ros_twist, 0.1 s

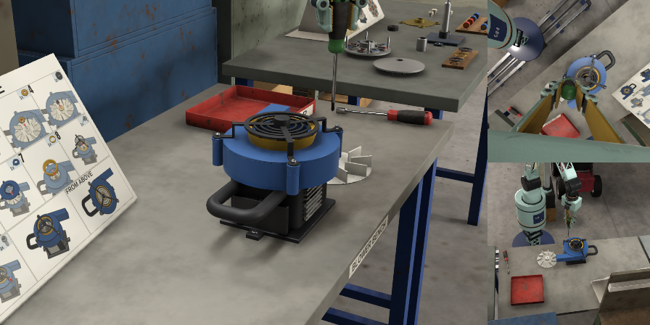R 633 -56 353, -1 0 -100, 97 26 -1, 30. Base. Camera 817 1106 603, -3 -92 -40, -100 3 0

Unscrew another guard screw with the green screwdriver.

twist: {linear: {x: 0.023, y: 0.039, z: 0.000}, angular: {x: -0.01, y: 0.03, z: -1.49}}
gripper: {position: 0.000}
cmd_vel: {linear: {x: 0.000, y: 0.000}, angular: {z: 0.00}}
